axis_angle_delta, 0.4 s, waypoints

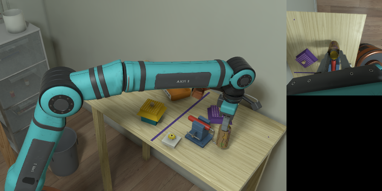R 803 -311 143, -1 0 -100, -88 -48 1, 31. Camera 120 -799 902, 43 65 -62, 83 -56 -1

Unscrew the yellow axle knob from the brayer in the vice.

position: 0.0 0.1 -0.2; rotation: 0.00 0.00 -1.00 56.1
